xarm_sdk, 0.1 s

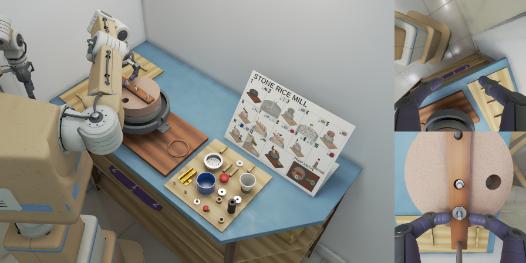R 535 -221 206, -1 -1 -100, -74 68 0, 26, tips 0 -22 130, 0 21 130. L 411 93 255, 0 1 -100, 90 43 0, 61, tips 0 39 146, 0 -39 146. Base. Camera -560 -533 1229, 64 2 -77, 4 -100 0
right.set_servo_cartesian([535.1, -220.6, 206.5, 179.9, -1.0, -132.5])
right.set_gripper_position(175)
right.move_thumb(0.0, -22.0, 129.7)
right.move_index(0.0, 20.6, 130.4)
left.set_servo_cartesian([411.1, 92.8, 255.1, 179.8, -0.2, 115.3])
left.set_gripper_position(413)
left.move_thumb(0.0, 39.2, 145.9)
left.move_index(0.0, -38.7, 146.1)
base.move(0.0, 0.0, 0.0)

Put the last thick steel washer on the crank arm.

right.set_servo_cartesian([522.9, -234.3, 229.8, 179.8, -1.1, -134.3])
right.set_gripper_position(177)
right.move_thumb(0.0, -22.1, 129.7)
right.move_index(0.0, 19.9, 130.3)
left.set_servo_cartesian([411.0, 93.7, 255.1, 179.8, -0.3, 115.3])
left.set_gripper_position(416)
left.move_thumb(0.0, 39.5, 146.0)
left.move_index(0.0, -39.0, 146.1)
base.move(0.0, 0.1, 0.0)
